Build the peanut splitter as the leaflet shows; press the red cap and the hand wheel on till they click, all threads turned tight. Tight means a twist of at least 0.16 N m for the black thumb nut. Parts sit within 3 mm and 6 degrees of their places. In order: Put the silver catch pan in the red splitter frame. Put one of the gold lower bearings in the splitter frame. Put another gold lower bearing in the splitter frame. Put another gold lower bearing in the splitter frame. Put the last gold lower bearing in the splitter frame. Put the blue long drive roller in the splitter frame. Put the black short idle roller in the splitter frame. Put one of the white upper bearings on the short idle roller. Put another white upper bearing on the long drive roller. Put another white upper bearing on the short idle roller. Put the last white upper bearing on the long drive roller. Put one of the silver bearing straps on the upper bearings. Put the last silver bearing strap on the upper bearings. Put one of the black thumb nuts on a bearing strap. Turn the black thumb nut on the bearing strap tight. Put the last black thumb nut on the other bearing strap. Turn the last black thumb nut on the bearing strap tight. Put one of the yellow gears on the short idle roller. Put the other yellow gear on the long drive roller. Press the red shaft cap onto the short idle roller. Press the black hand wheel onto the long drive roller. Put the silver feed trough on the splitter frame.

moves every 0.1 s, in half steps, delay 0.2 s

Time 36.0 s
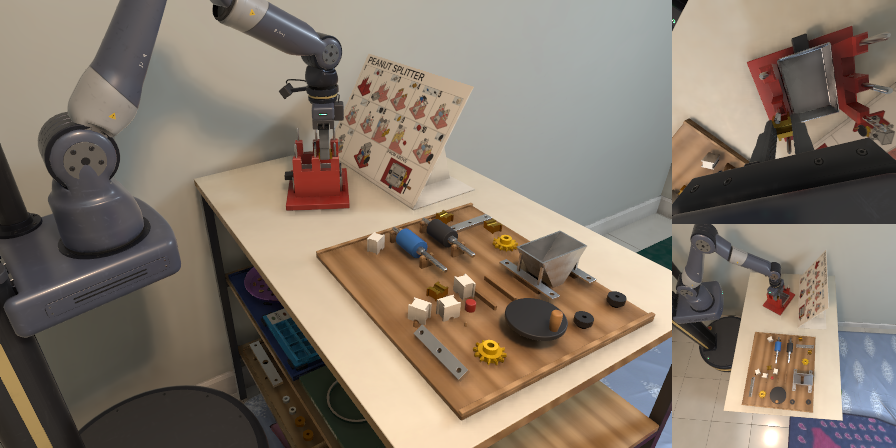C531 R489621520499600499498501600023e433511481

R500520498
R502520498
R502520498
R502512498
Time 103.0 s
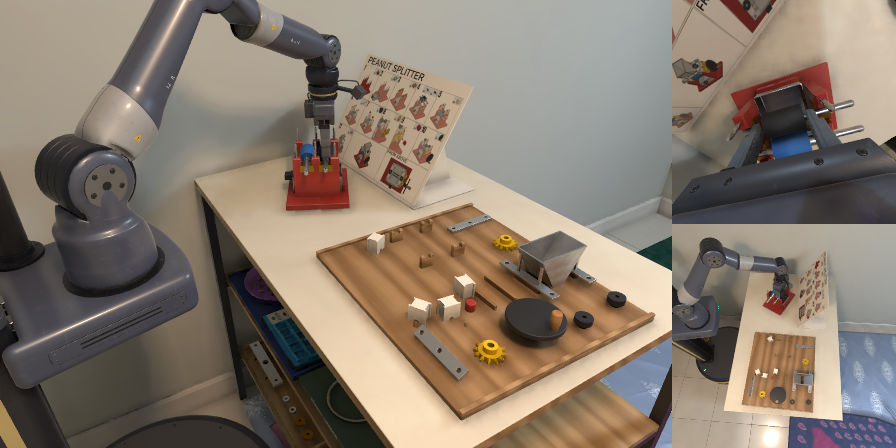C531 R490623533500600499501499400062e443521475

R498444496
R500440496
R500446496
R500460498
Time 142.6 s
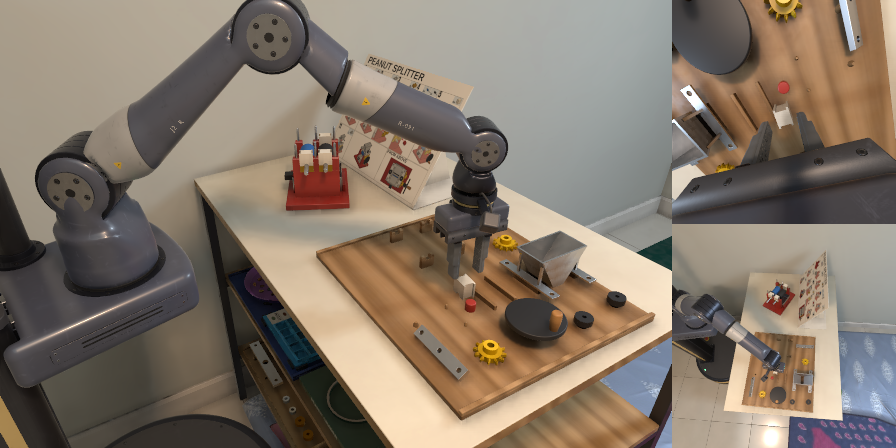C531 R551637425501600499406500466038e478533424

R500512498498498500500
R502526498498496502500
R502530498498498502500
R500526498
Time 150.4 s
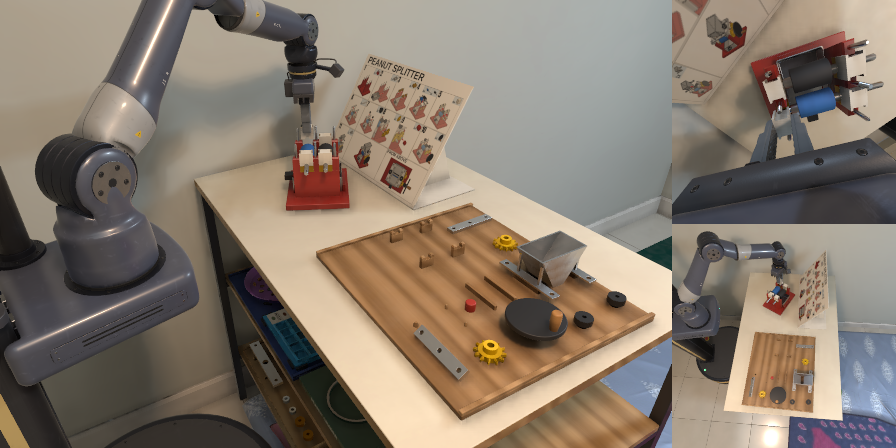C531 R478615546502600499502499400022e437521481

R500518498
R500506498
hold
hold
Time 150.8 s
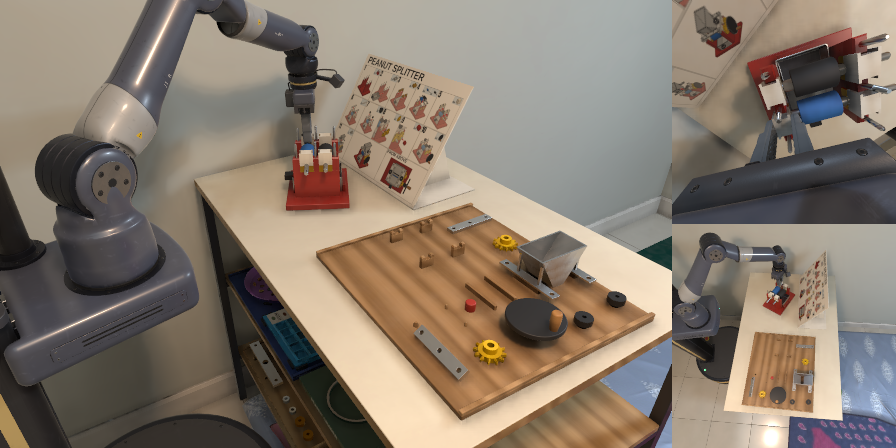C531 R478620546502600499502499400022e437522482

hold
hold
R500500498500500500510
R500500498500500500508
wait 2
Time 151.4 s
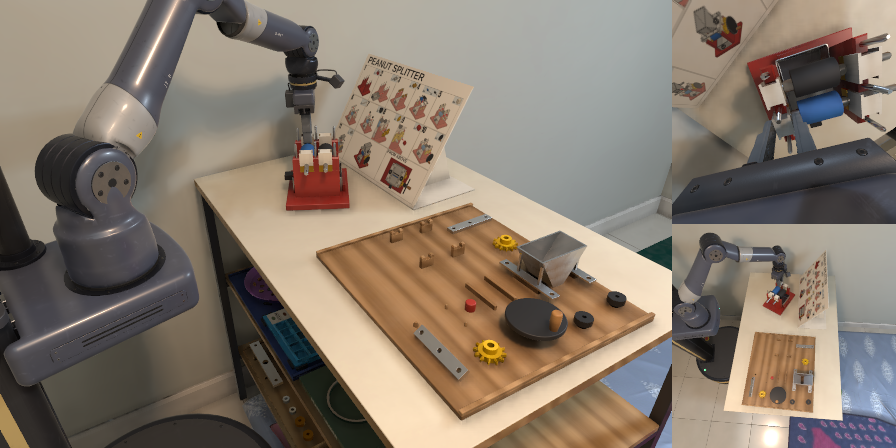C531 R478621546502600499502499400031e437522482

R500490496
R500476496
R500462498
R498450498
R498448496
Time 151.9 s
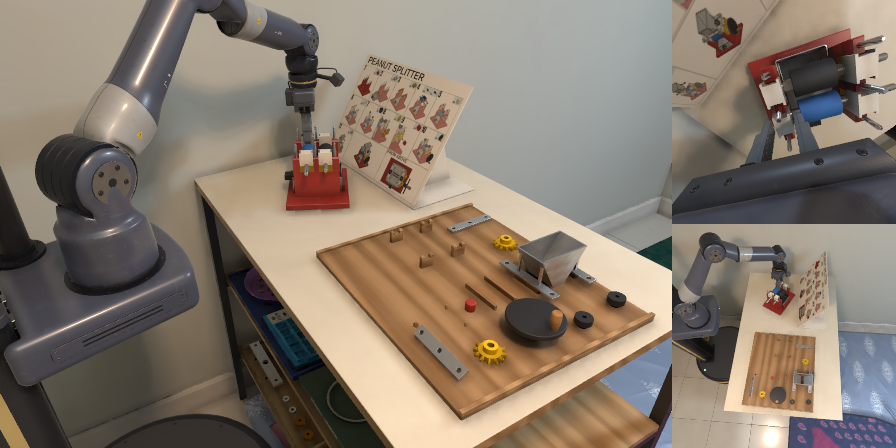C531 R478619546502600499502499400030e437522481

R498454496
R500466498
hold
hold
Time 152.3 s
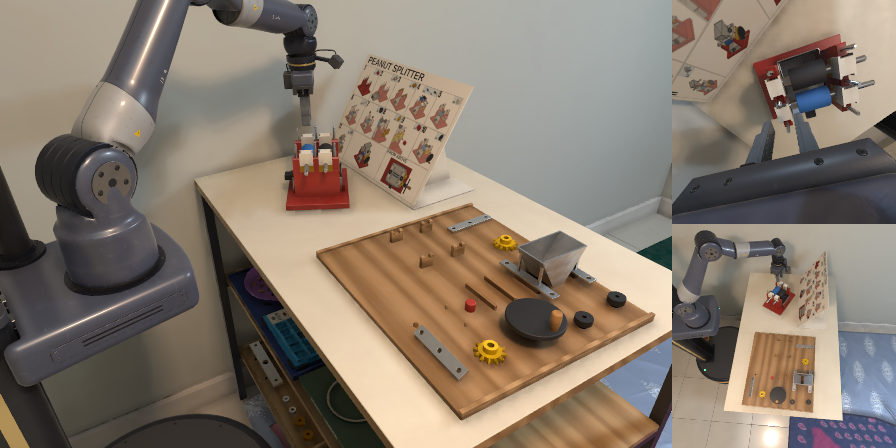C531 R478608546502600499502499400030e435518479

hold
R524494478502496500504
R552488458504492498500
R574484442504488498500
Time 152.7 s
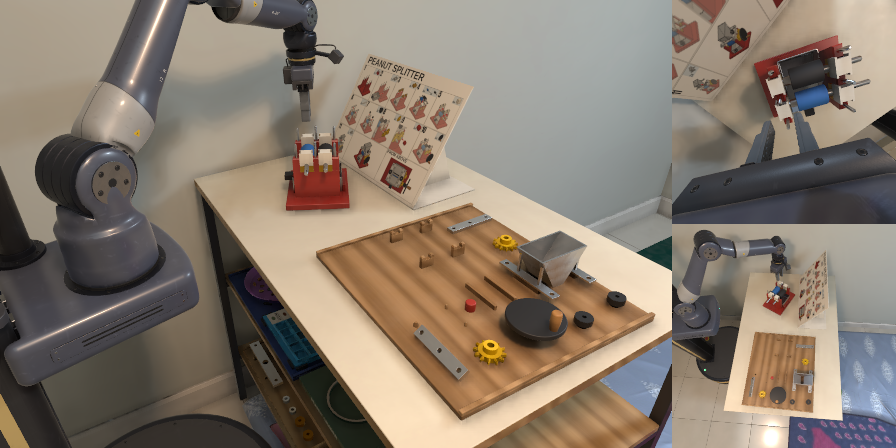C531 R478607546502600499502499400030e435518479

R586484435504486498500
R590486435504486496500
R586486437502486496500
R568488448502490496500
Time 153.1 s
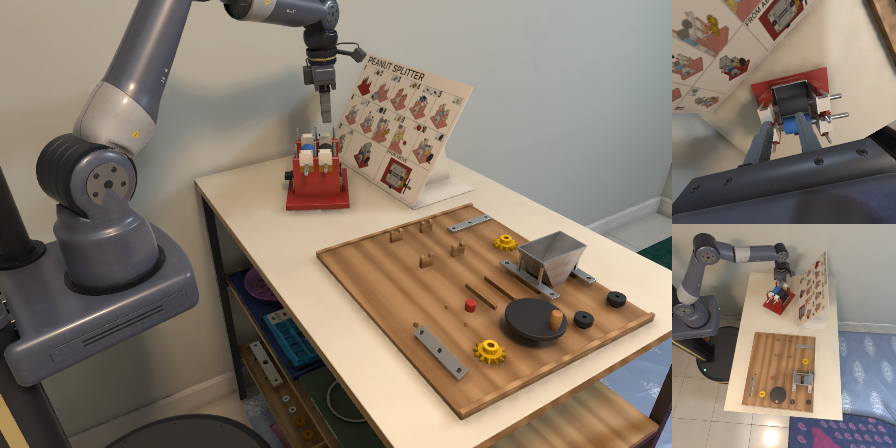C531 R493604535503600502510502401034e441516472

R550492462502494498500
R540494470502494498500
R542496466500492496500
R558498454500490496500
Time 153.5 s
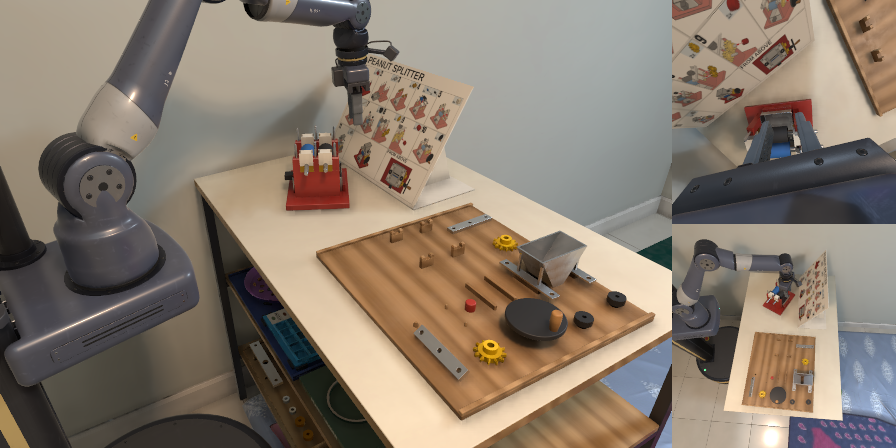C531 R509602525504600504518503402034e447517467

R576500442502488496500
R590506433502486494500
R594512431502486494500
R594522431502486494500
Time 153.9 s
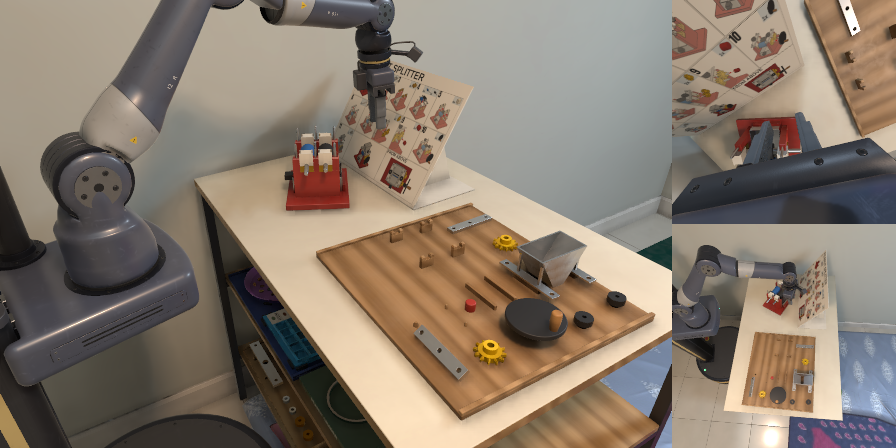C531 R525602513507600506527504404034e456520461

R592534433500486492500
R586548437500488492500
R580560440500488494500
R572574446500490494500
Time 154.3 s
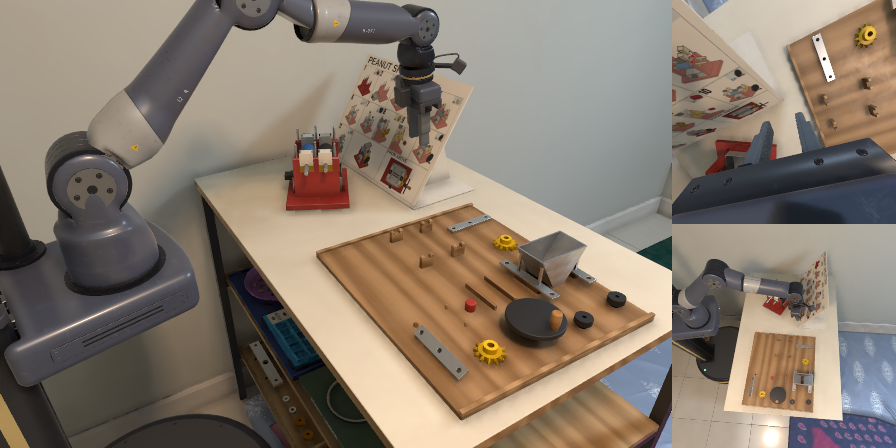C531 R543607500510599507536503407034e465526457

R564584452500490494500
R560590456500492494500
R552586462500492494500
R534574474
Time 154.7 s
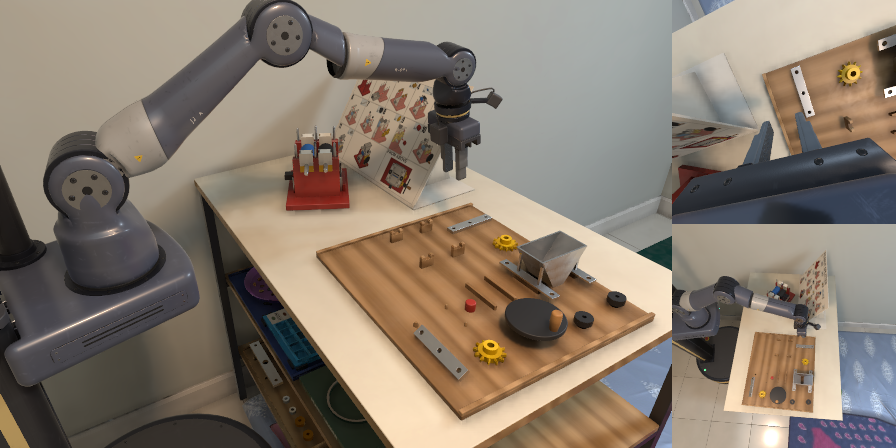C531 R560623488513599508544502410034e476540453

R518556486498498496500
R506530494
hold
hold
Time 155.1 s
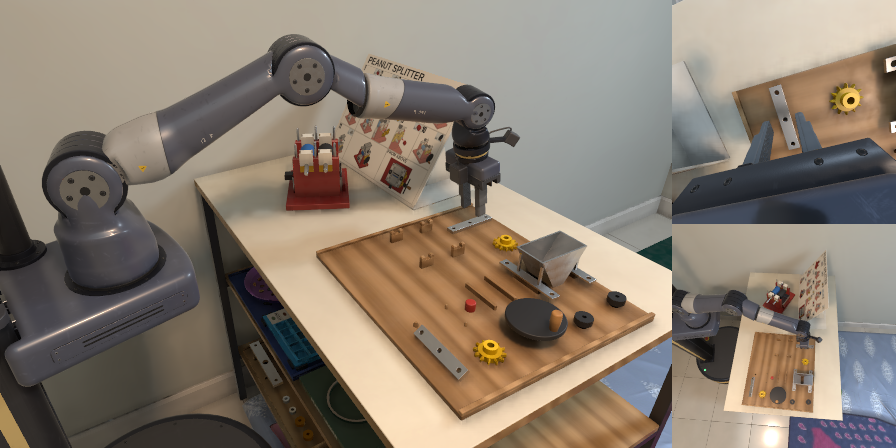C531 R568640482515599508548500412034e483554452

hold
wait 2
R498498500
R496498502
hold
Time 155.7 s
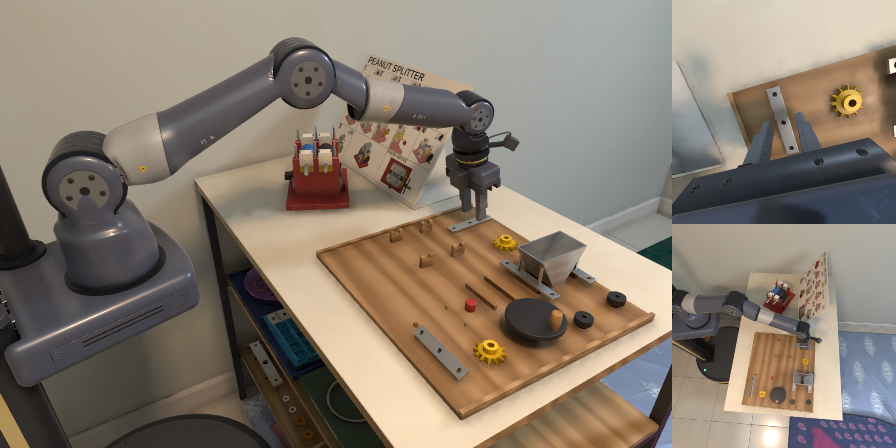C531 R569641482516598508548500412034e484554452

hold
hold
R498512500502500500500
R496524502
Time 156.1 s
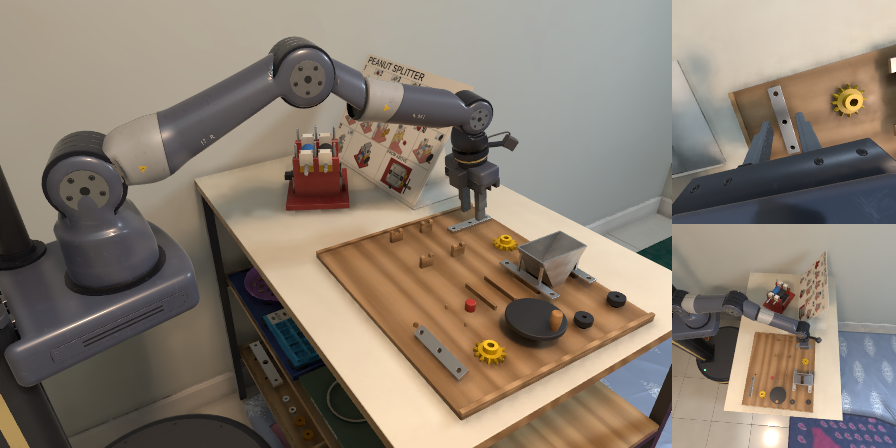C531 R568641483516598508548500412034e483554452

R496528502
R496524500
R498514498
hold
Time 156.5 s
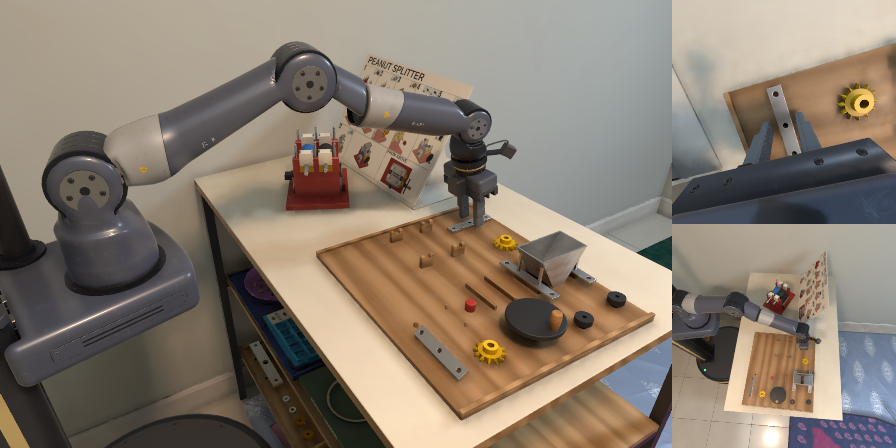C531 R568646483515598509548500412034e484556452

R498498500
R498498500500500500466
hold
hold
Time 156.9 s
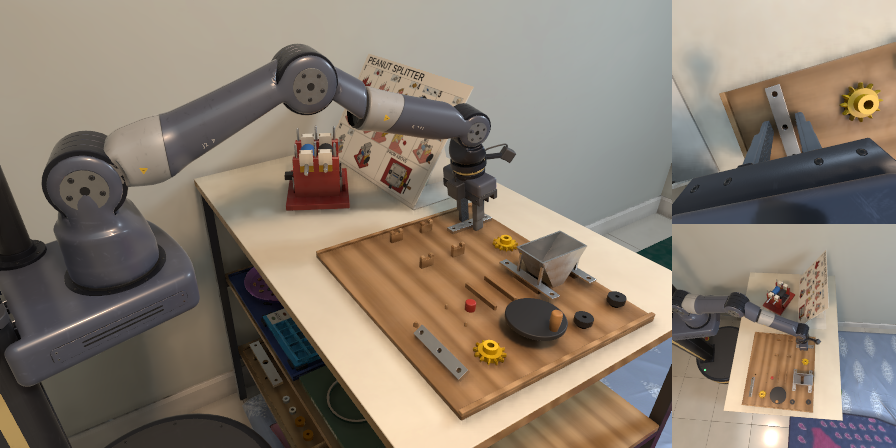C531 R568648483515598509548500412032e484557452

hold
hold
hold
R498480498
R498462498
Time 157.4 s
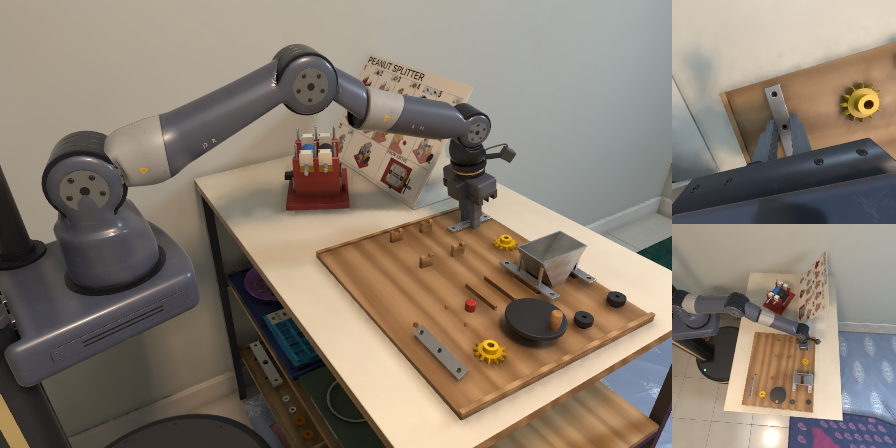C531 R568648483515598509548500412019e484557452

R498456500
R496464500
R498476500
hold
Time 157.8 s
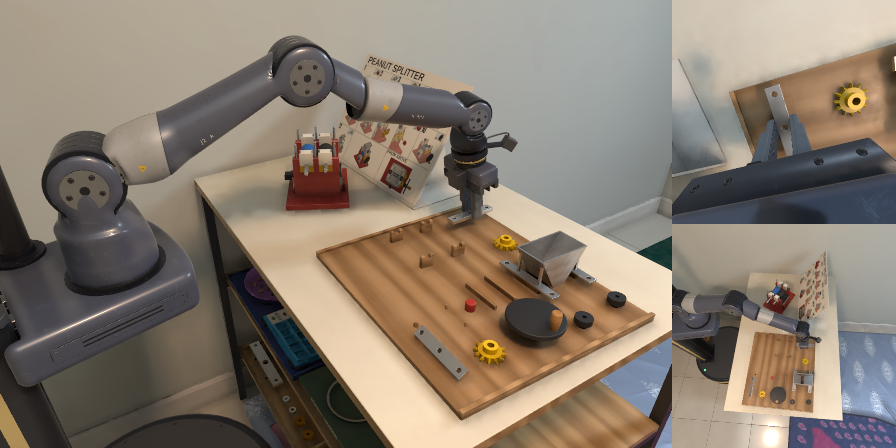C531 R568641483515598509548500412019e483554452

hold
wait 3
B500501500
hold
hold
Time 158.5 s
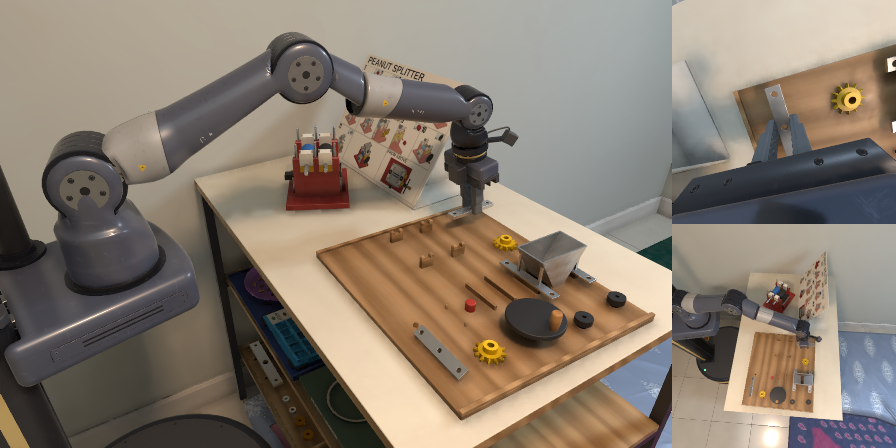C531 R568639483515598509548500412019e483552452

hold
R468488492500504500500
R434478486500508502500
R408466485500512502500
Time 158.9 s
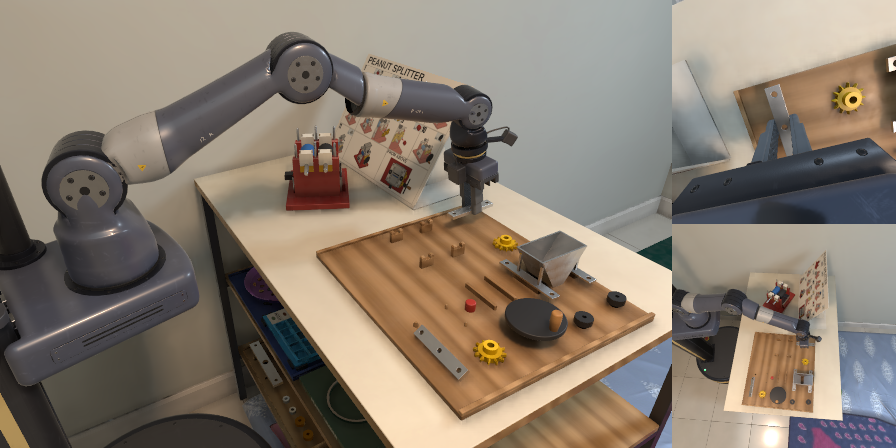C531 R568639483515598509548500412019e483552452

R394466487498514502500
R392464495498516502500
R400466503498514504500
R420472508498512504500
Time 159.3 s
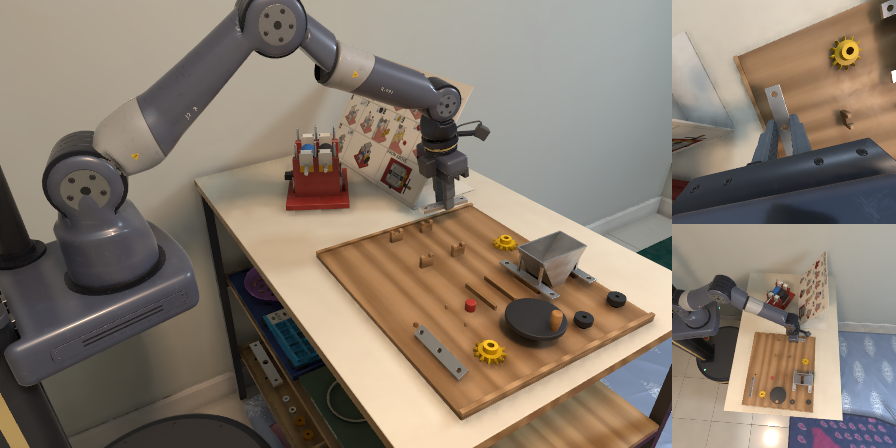C531 R549633481516599507541500409019e471531450

R438476510500510502500
R440476514500510502500
R432472522500510500500
R416466533500514500500
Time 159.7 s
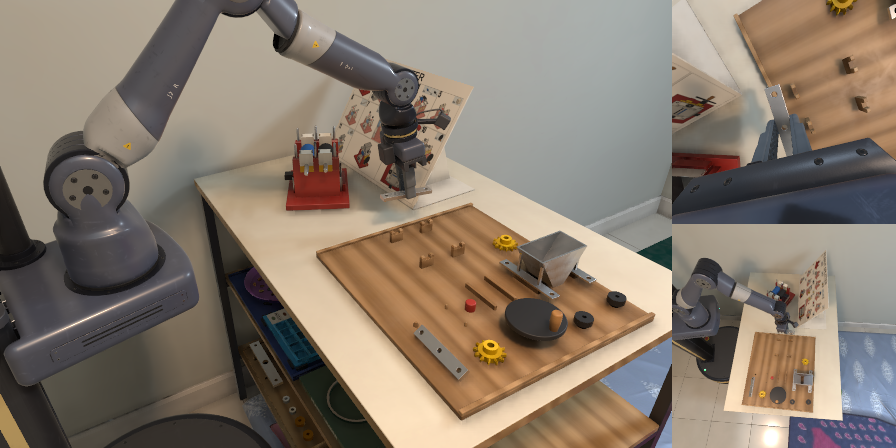C531 R532627482515599505532500405019e460518450

R404460543500516502500
R402456551500516500500
R406456559500516500500
R410458569500516500500
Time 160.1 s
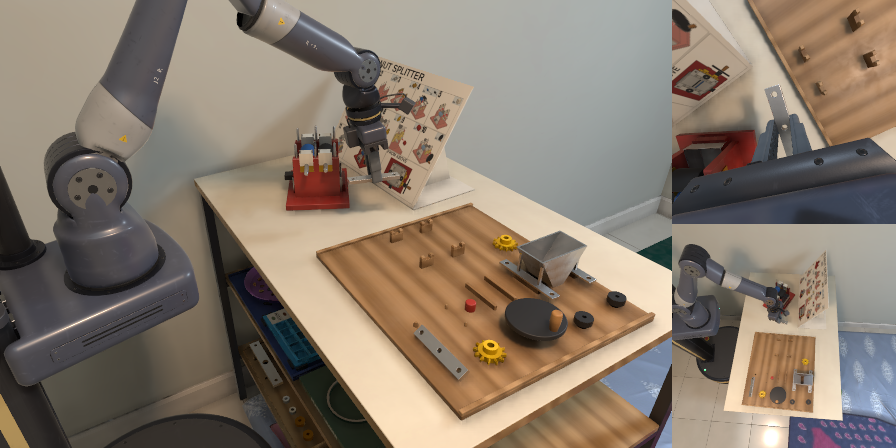C531 R514619489515599503522500402019e447509452

R420460578500516500500
R431462584500516500500
R443468586502514500500
R460492566502508500500
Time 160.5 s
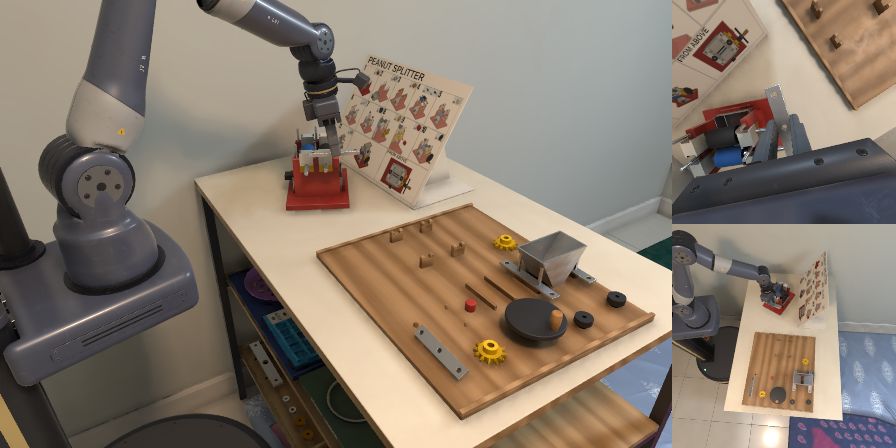C531 R494610504517599501509499400019e433504455

R476514540502504500500
R490514518
R498504504500502500500
hold
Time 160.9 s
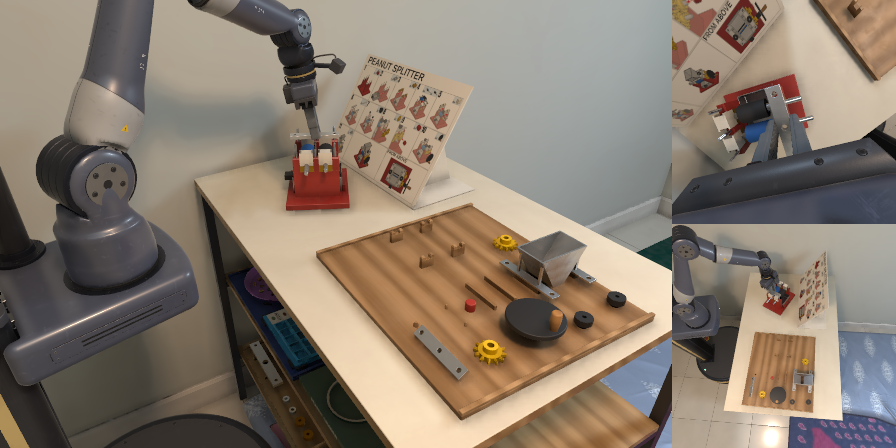C531 R485608519517598500502500400019e430505461

hold
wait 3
R502500496
hold
hold
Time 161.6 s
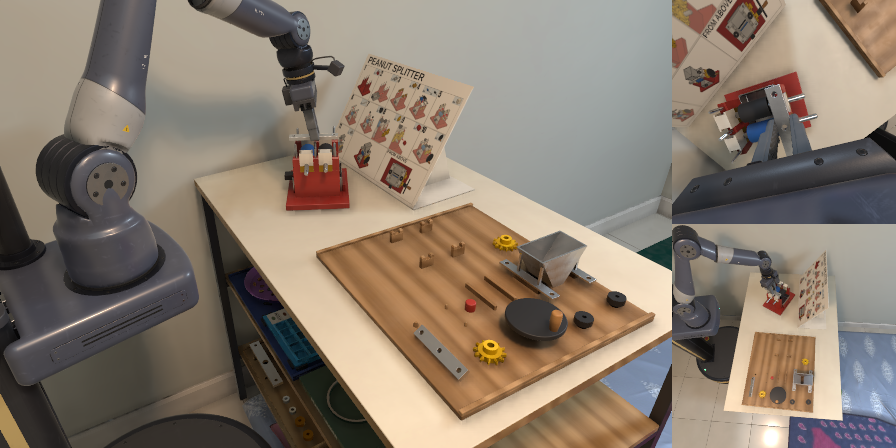C531 R485609520517598500501500400019e430505462

hold
R500502498500500498500
R500506498
hold
hold
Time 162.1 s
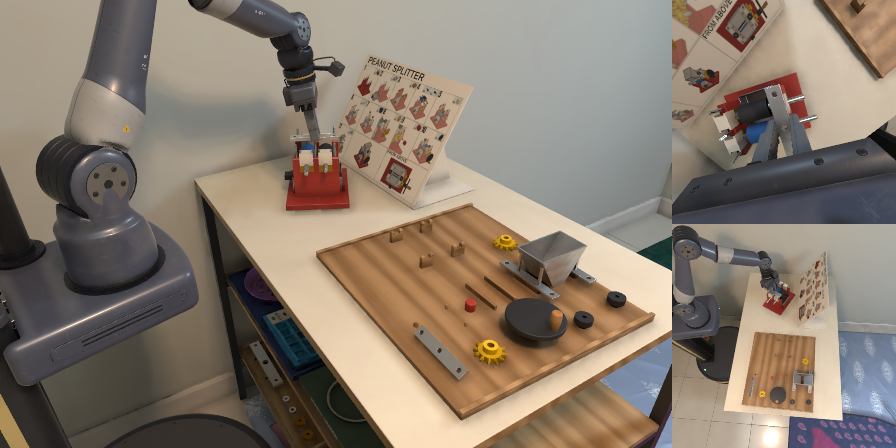C531 R485609520518598500501500400019e430506462

hold
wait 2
R500504500
R500510500500500498500
R500514500
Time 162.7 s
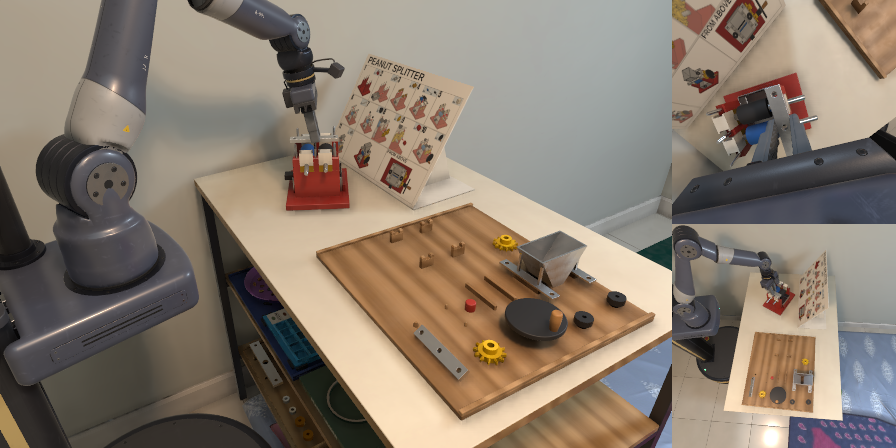C531 R485610520518598500501500400019e431506462

R500516498
R500516498
R500514498
R500514498
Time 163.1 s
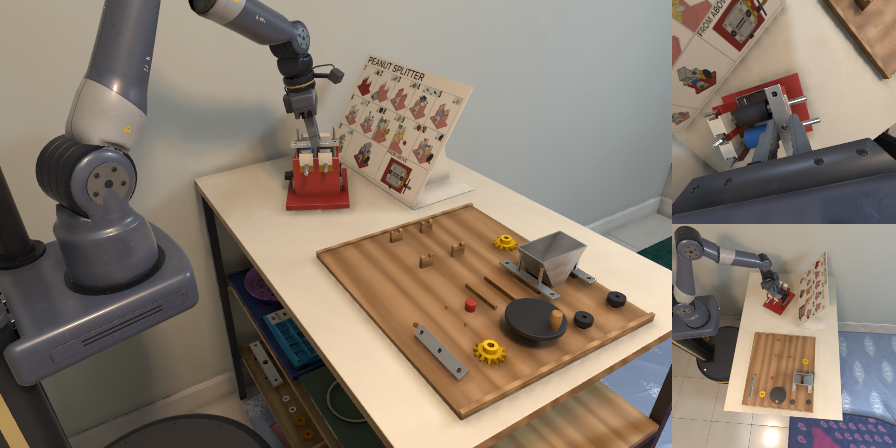C531 R485614520519598500501500400019e431507464

R500512498
R500508498
hold
hold
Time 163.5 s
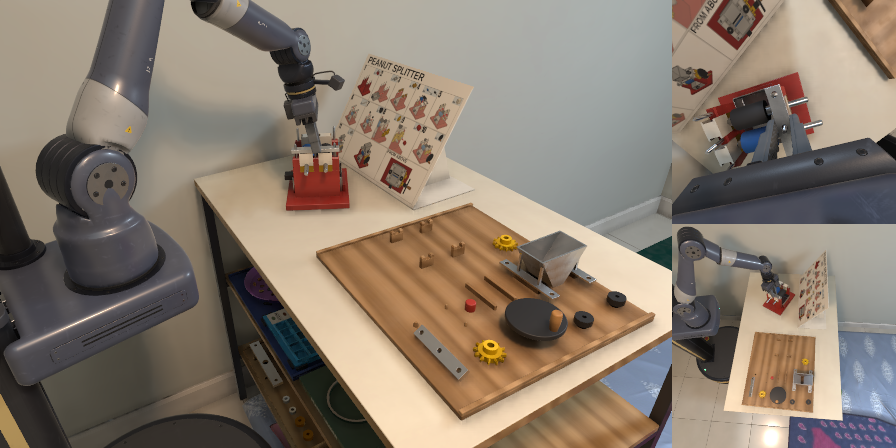C531 R485617520519598500501500400019e432508465

hold
hold
R500500498498500500513
hold
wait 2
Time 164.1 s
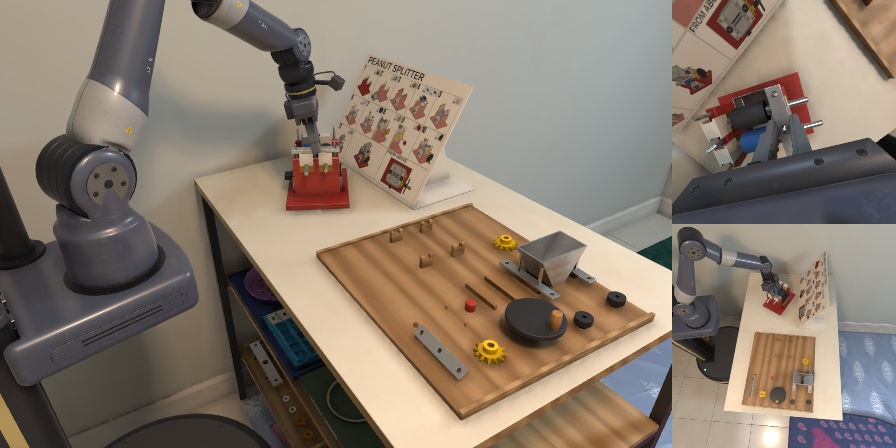C531 R485617520519598499501499400019e433508465

hold
hold
hold
hold
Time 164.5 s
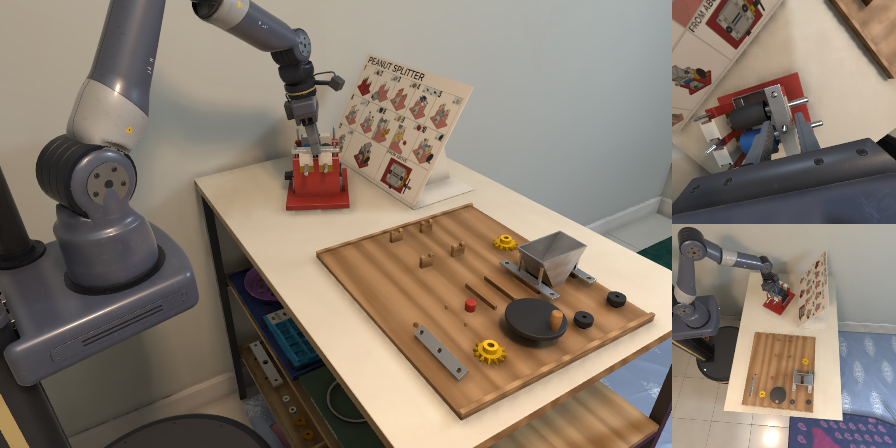C531 R485617520519598499501499400032e433508466

R500488498
R498468498
R498454498
R498450498
R500460496
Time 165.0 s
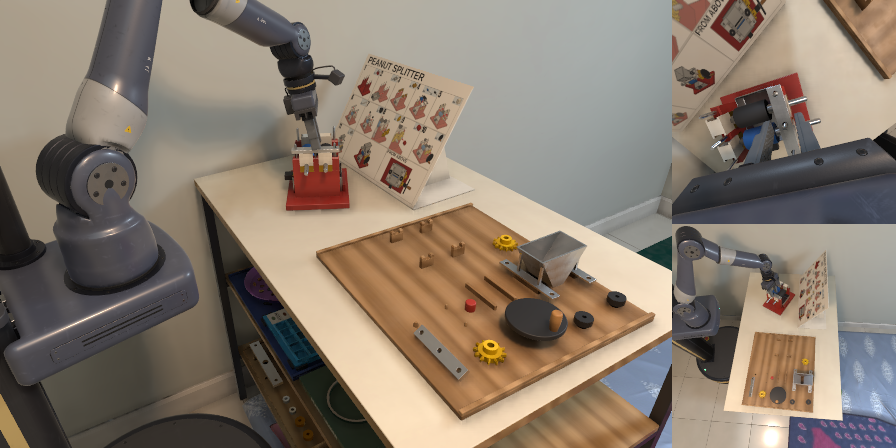C531 R485613520519598499501499400032e432507464

R500480498
R500496498
hold
hold
